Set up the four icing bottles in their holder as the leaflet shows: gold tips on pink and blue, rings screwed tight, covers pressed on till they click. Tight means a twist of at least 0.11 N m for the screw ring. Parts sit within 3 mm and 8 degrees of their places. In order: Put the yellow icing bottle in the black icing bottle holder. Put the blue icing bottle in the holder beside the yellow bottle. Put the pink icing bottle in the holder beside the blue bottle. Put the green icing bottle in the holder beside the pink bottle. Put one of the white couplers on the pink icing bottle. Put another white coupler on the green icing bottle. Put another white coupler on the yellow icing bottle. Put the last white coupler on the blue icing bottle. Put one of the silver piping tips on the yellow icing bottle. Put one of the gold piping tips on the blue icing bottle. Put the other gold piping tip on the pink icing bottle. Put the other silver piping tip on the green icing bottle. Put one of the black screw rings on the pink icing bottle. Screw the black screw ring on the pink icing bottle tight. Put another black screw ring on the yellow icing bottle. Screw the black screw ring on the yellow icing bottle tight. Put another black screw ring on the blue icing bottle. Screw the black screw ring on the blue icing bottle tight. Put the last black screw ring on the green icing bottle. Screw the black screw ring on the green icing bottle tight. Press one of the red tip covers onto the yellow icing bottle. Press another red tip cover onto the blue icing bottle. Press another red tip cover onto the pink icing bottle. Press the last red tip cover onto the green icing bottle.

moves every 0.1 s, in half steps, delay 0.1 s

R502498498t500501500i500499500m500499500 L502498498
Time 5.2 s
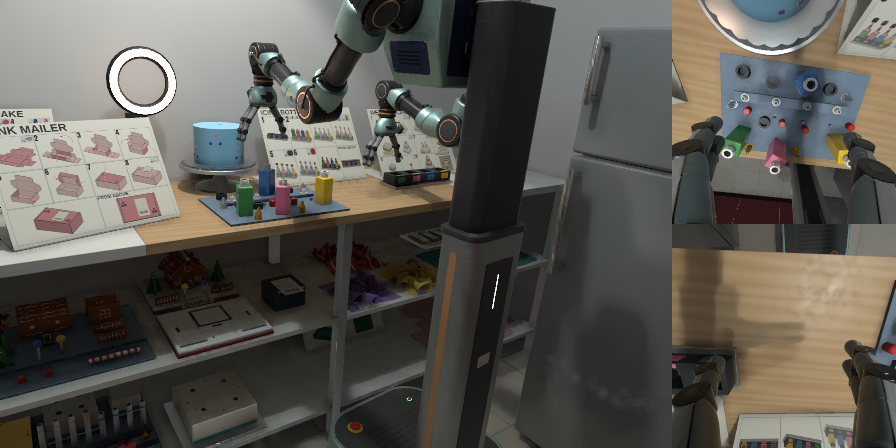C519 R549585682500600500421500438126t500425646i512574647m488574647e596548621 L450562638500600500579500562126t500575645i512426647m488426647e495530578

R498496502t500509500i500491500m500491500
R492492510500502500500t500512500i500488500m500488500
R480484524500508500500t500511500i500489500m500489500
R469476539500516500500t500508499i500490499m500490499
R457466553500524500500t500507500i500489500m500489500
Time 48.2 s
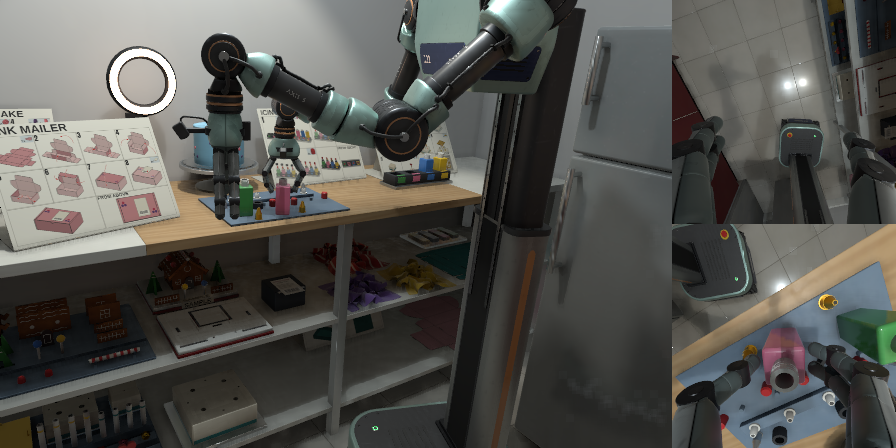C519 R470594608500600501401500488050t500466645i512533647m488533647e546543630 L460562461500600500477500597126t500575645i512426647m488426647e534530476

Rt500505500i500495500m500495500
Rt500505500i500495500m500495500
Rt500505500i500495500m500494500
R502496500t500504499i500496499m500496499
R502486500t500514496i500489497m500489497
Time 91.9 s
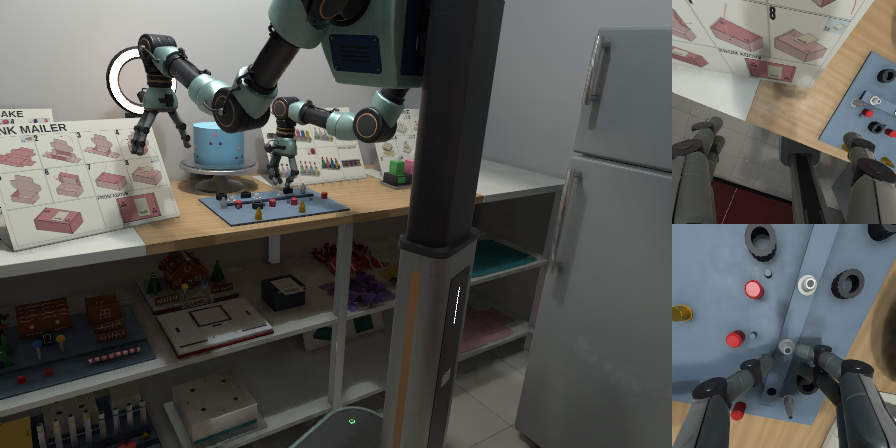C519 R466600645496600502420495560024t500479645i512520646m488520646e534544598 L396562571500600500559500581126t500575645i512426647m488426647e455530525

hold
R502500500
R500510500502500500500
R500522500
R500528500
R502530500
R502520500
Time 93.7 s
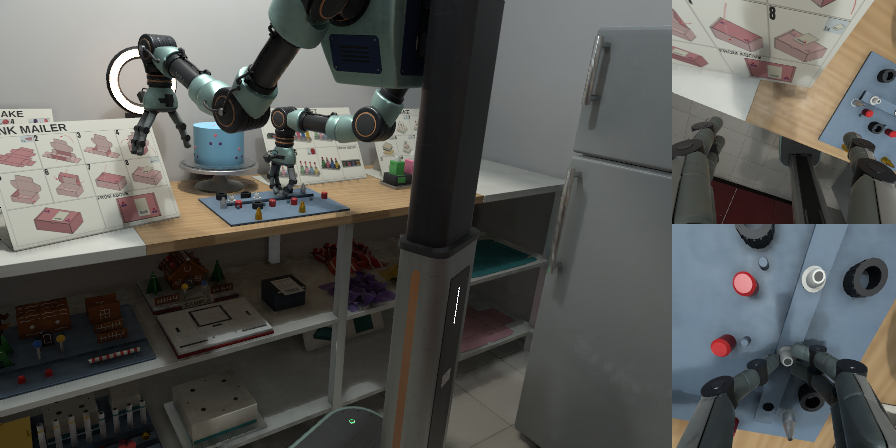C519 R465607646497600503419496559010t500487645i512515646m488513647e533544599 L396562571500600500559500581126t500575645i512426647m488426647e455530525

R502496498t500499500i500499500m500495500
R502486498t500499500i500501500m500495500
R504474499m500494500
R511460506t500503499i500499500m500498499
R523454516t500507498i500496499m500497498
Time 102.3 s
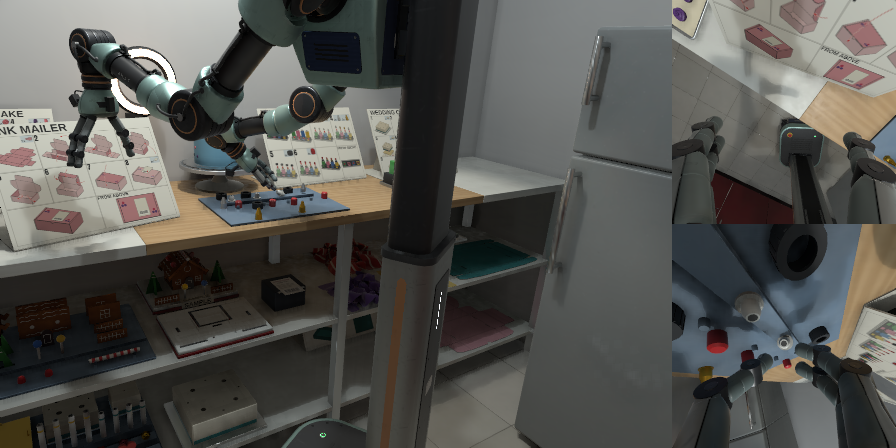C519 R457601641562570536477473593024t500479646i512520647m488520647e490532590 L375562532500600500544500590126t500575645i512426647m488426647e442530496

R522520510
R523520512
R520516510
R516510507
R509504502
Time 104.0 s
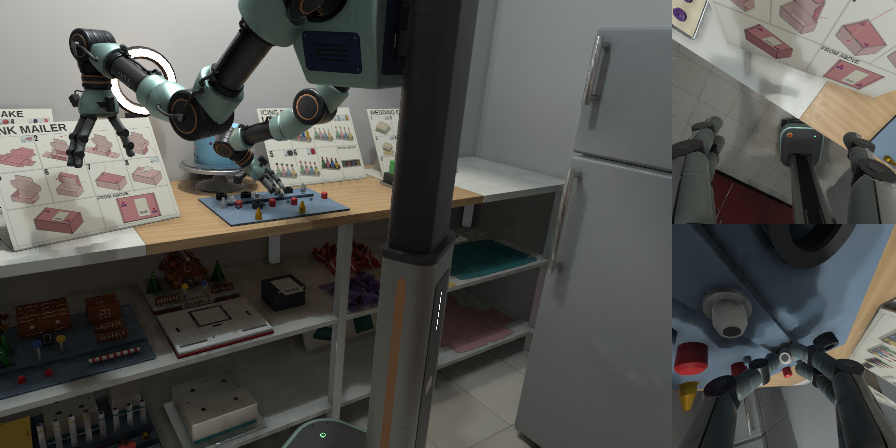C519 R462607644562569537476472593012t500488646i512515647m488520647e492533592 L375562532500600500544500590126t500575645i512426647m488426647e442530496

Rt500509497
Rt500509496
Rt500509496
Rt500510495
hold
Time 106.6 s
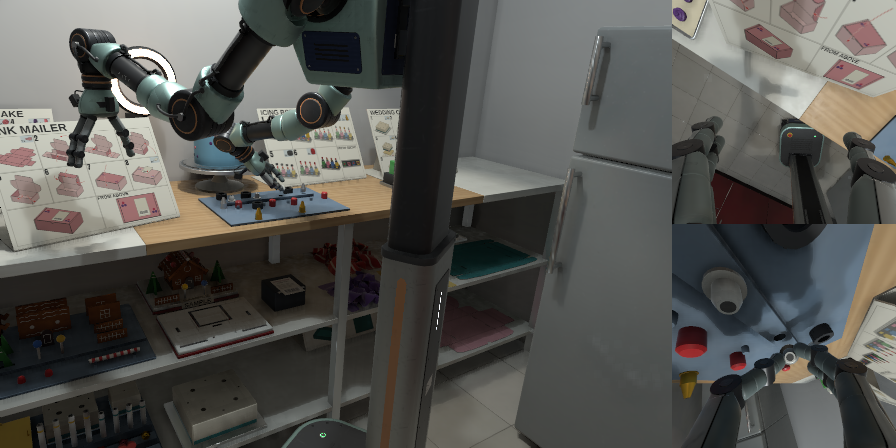C519 R463603644562569536477472593016t500493645i512518648m488535649e495535591 L375562532500600500544500590126t500575645i512426647m488426647e442530496

hold
hold
Rt500502499m500507500
hold
Rt500503498m500507500
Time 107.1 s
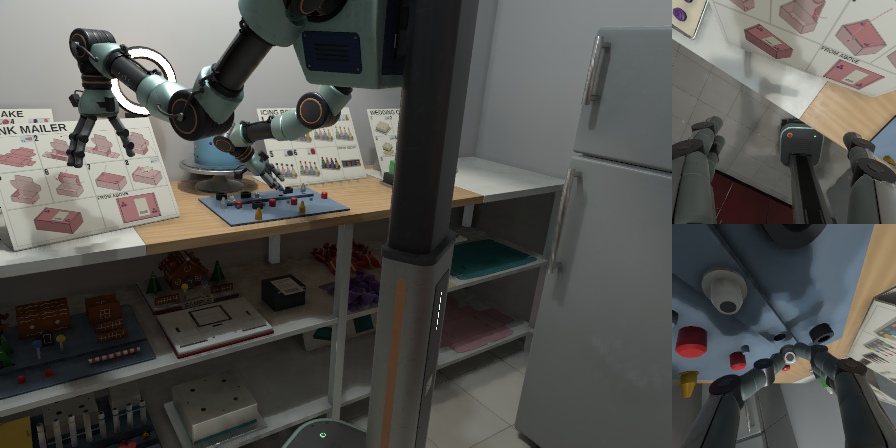C519 R463603644562569536477472593020t500492645i512518648m488541649e495535591 L375562532500600500544500590126t500575645i512426647m488426647e442530496

Rt500505497m500507500
Rt500507496m500507499
Rt500508496m500507499
Rt500508497m500507499
hold
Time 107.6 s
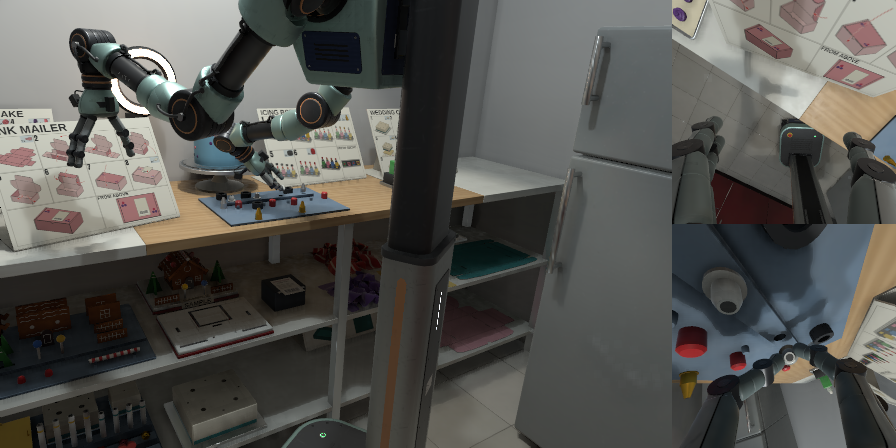C519 R463603644562569536477472593024t500493644i512518648m488551649e495535591 L375562532500600500544500590126t500575645i512426647m488426647e442530496

hold
R507494505500500502500
R516488511
R529480525503506506500
R542474539507512513500
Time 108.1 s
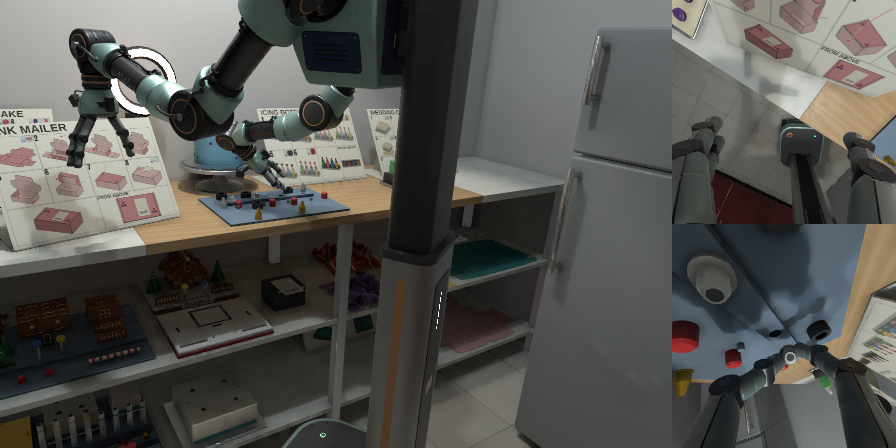C519 R465602646561570536477472593026t500493644i512518648m488554648e497537591 L375562532500600500544500590126t500575645i512426647m488426647e442530496

R555466554513526526500
R568460564517540535500
R568460566518548541500
R566460567519552543500
R561460563516552542500
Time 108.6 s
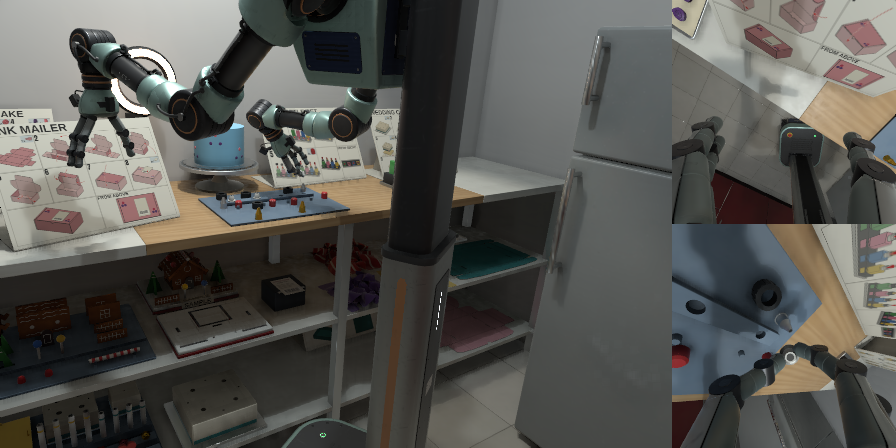C519 R481592663547583528524457587026t500493644i512518648m488554648e522542605 L375562532500600500544500590126t500575645i512426647m488426647e442530496

R557464560514552538500
R552466557509550535500
R551466555506550533500
R551468553504552532500
R551470553502552532500
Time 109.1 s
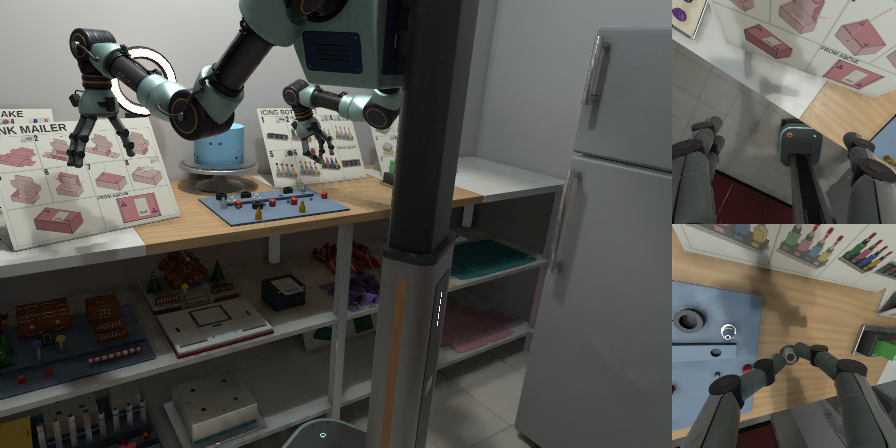C519 R494584678531593519568464564026t500493644i512518648m488554648e541535622 L375562532500600500544500590126t500575645i512426647m488426647e442530496

R551468555502554530500
R553468553499554529500
R553466555495554527500
R551466553493554528500
R546470548494548524500
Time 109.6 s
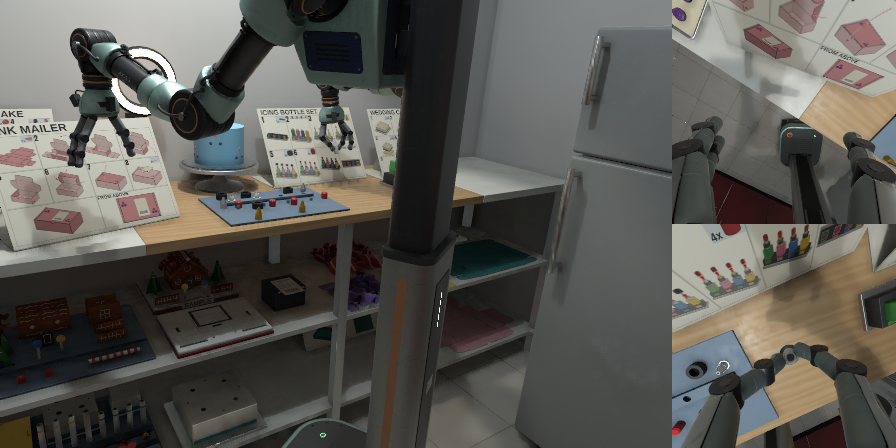C519 R507576693512599507597487521026t500493644i512518648m488554648e560514637 L375562532500600500544500590126t500575645i512426647m488426647e442530496

R536476538495538517500
R525482524494526511500
R517488513495518507500
R509492504499510504500
R506494501500504502500
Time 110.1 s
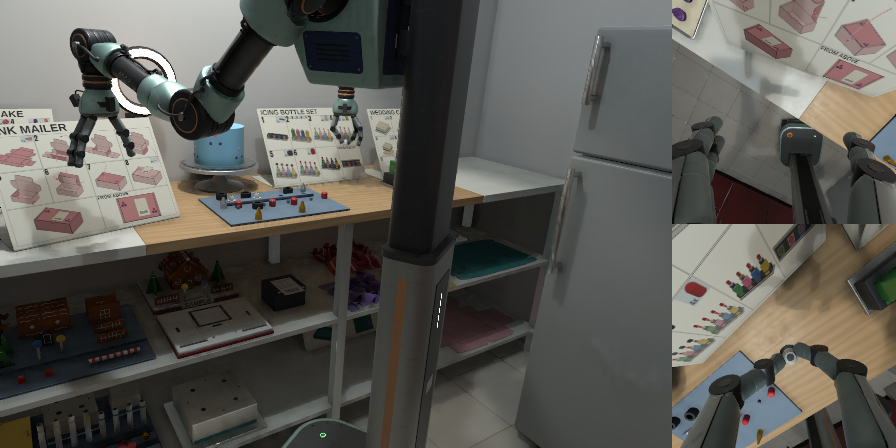C519 R514572702500600500600500493026t500493644i512518648m488554648e566502642 L375562532500600500544500590126t500575645i512426647m488426647e441530496

hold
hold
hold
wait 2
R501496494
hold
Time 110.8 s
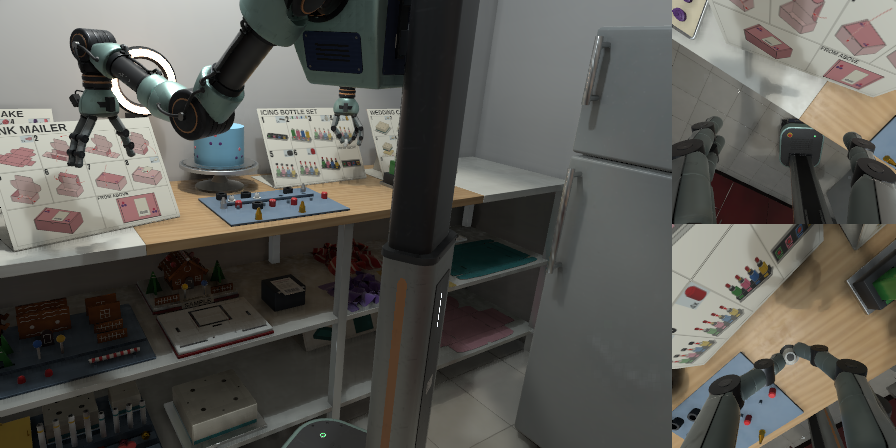C519 R514572702500600500600500492026t500493644i512518648m488554648e566501642 L375562532500600500544500590126t500575645i512426647m488426647e441530496

hold
hold
B501500495
B502500481
B504499463
B505498452
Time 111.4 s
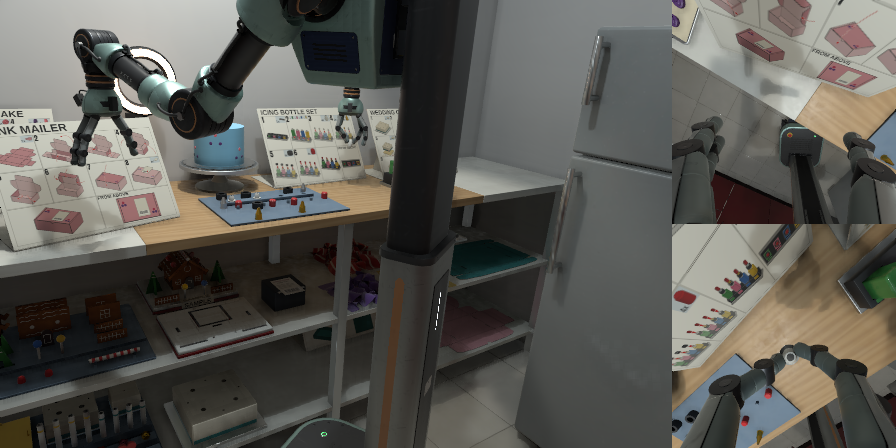C519 R521572702500600501599500489026t500493644i512518648m488554648e569501641 L376562538500600500548500588126t500575645i512426647m488426647e441530499

B506497449
B505498458
B502499475
R498494492
hold
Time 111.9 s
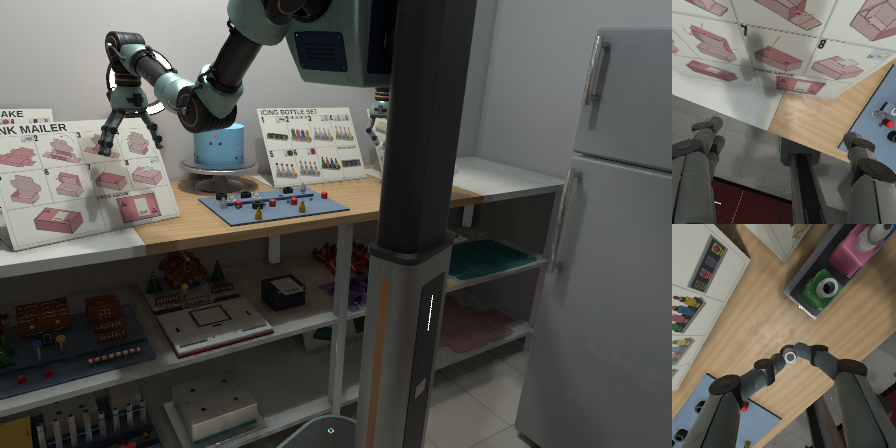C519 R547573704500600500597500475026t500493644i512518648m488554648e587500636 L380562562500600499559501580126t500575645i512426647m488426647e438530514

hold
hold
hold
hold
hold
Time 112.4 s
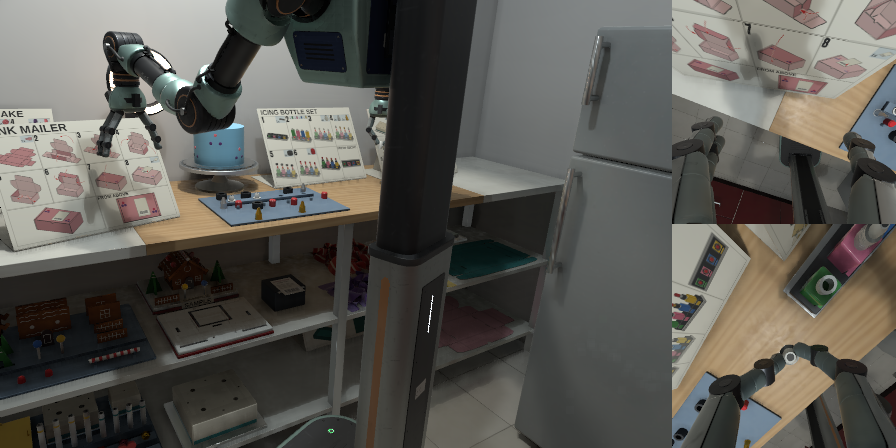C519 R546572704500600500597500475026t500493644i512518648m488554648e587501635 L380562561500600500559500581126t500575645i512426647m488426647e439530514

hold
hold
R501496496
R509498502
R518500511504500499500
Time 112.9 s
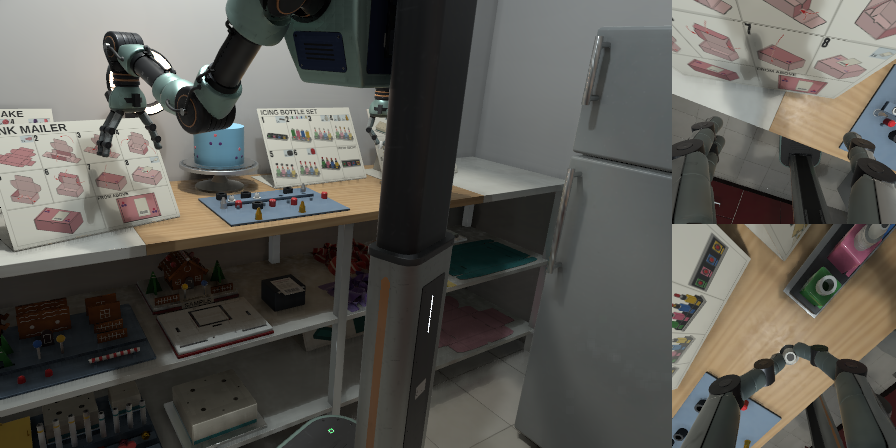C519 R546572704500600501597500475026t500493644i512518648m488554648e587501635 L380562560500600500559500581126t500575645i512426647m488426647e439530514

R533504522511500496500
R545508530517500493500
R551504531522500490500
R552498527525500491500
R545496520521498494500
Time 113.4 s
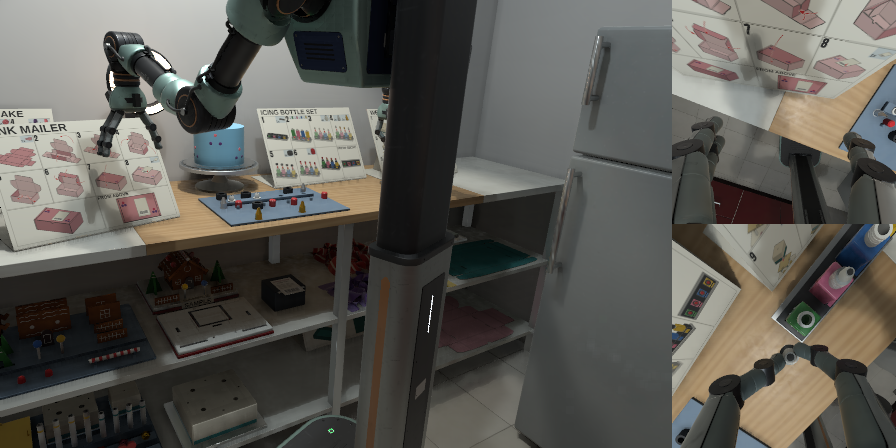C519 R558574713506598516597498475026t500493644i512518648m488554648e591494635 L380562561500600500559500581126t500575645i512426647m488426647e439530514

R535500512515498495500
R521508504511500496500
R512512500510500498500
R506508497506500499500
R501500496
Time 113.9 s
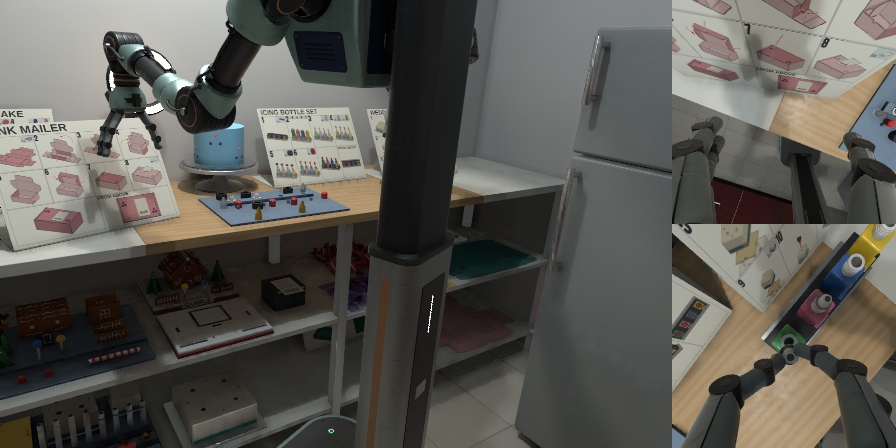C519 R563576715509596526597497476026t500493644i512518648m488554648e594489635 L380562561500600500559500581126t500575645i512426647m488426647e439530514

hold
R503498495
hold
R501496496
hold
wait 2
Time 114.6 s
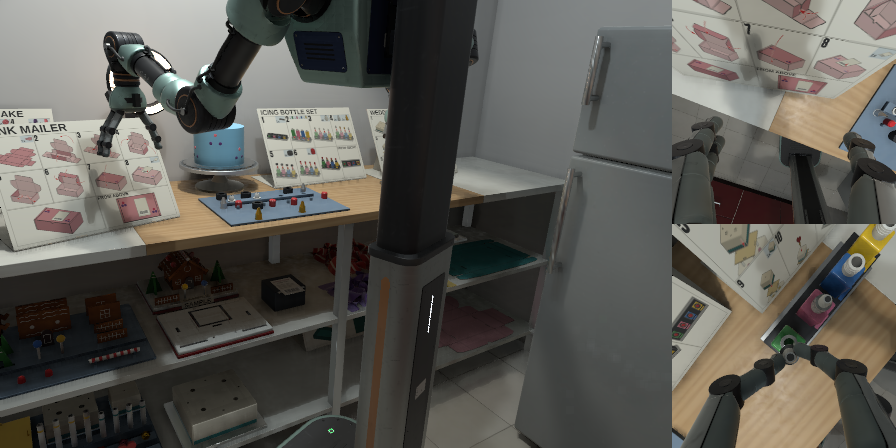C519 R563577715509596526597497475026t500493644i512518648m488554648e594490635 L380562561500600500559500581126t500575645i512426647m488426647e439530514

hold
hold
R503496495
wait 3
R504496497
R506498501
R507502503
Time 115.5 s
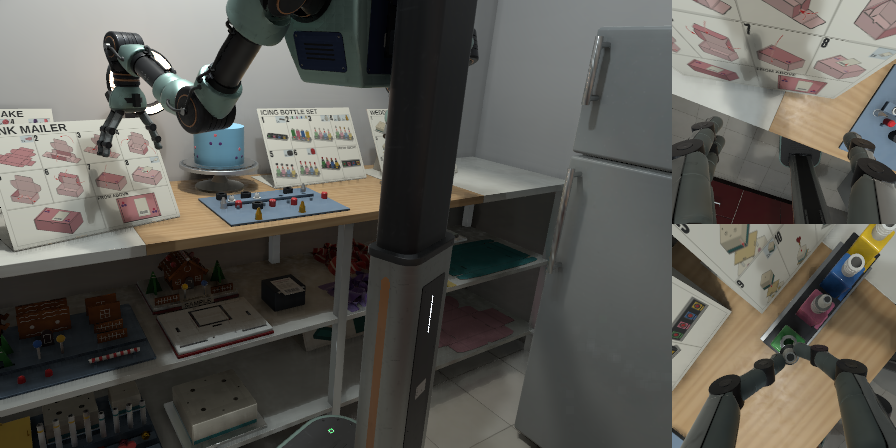C519 R564577716509596526597497475026t500493644i512518648m488554648e594490635 L380562561500600500559500581126t500575645i512426647m488426647e439530514

R505504503
R505504503
R504506501
R504506501
R502508498
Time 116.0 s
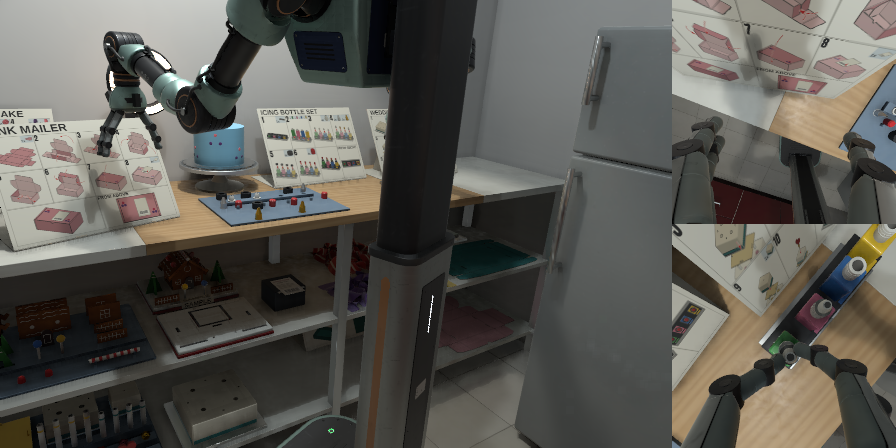C519 R565579718509596526597497475026t500493644i512518648m488554648e592497634 L380562561500600500559500581126t500575645i512426647m488426647e439530514

R502508498
R501508496
R501506496
R501506496
R501508496
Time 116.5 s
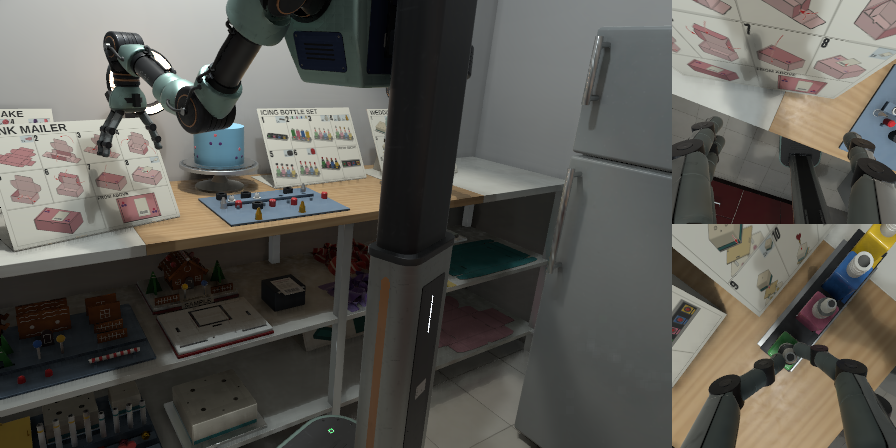C519 R565581718509596526597497475026t500493644i512518648m488554648e591500633 L380562561500600500559500581126t500575645i512426647m488426647e439530514

R502506498
R502502498
hold
hold
hold
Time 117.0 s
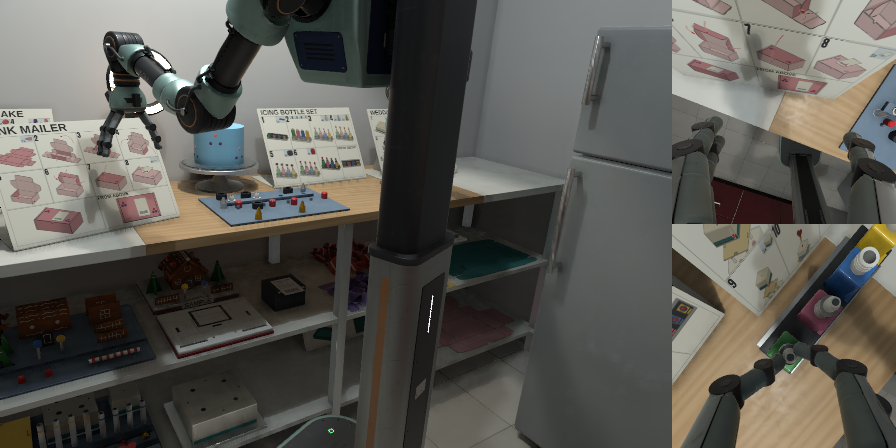C519 R565583718509596526597497475026t500493644i512518648m488554648e590502633 L380562561500600500559500581126t500575645i512426647m488426647e439530514

Rt500501500i500495499m500503500
Rt500500499i500499500m500501500
Rt500499500i500501500m500501500
Rm500498500
Rm500496500
R501494496m500494500
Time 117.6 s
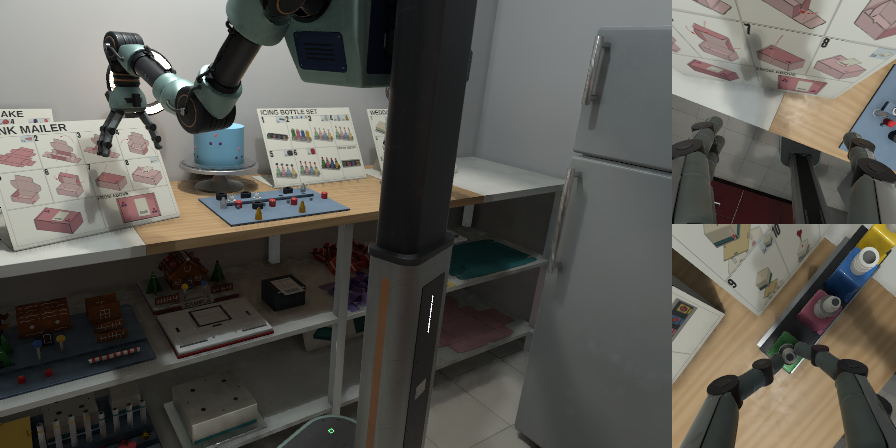C519 R565583718509596526597497475029t500492645i512520648m488556648e590502633 L380562561500600500559500581126t500575645i512426647m488426647e439530514

R501484496m500493500
R497474494m500493499
R480466492m500493499
R458466486m500493499
R428474475500498500500m500493500
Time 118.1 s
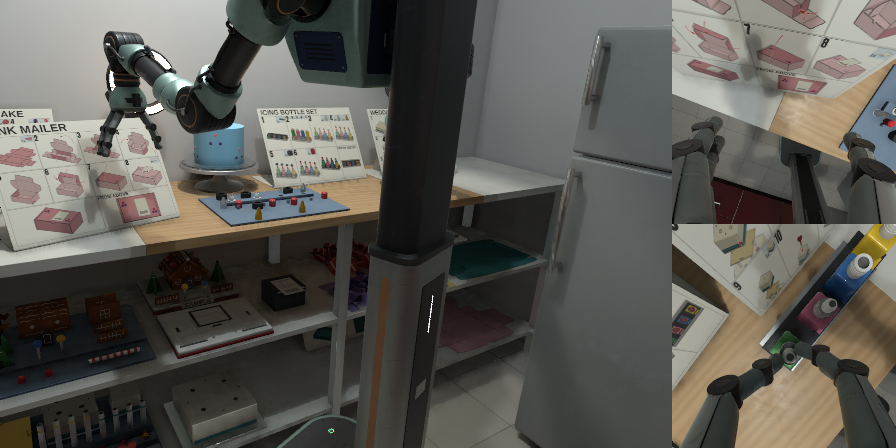C519 R563579717509596526597497475024t500492645i512520648m488546648e591498634 L380562561500600500559500581126t500575645i512426647m488426647e439530514

R403488464498494498500t500501499i500500499m500493500
R392498446495486497500m500493500
R393504431495476495500m500492499
R404508423492464491500i500499500m500492500
R407510418490454490500m500493500
